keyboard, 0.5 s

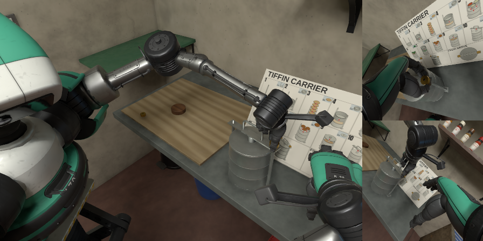R 222 429 320, 14 92 36, 34 -39 86, 96, tips 15 -12 123, 21 106 124, 4 106 125, -13 107 122, -28 104 102. L 212 498 523, 2 100 4, -35 4 -94, 26, tips 15 -26 125, 24 -65 126, 6 -68 125, -10 -40 64, -21 -39 58. Base. Camera 706, -6 60 80, 99 10 0

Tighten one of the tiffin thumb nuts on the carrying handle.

L> f1 e29 x22 thumb 2 -17 -7 index -2 9 -4 middle 0 7 -4 ring 0 0 -3 little 1 0 -3
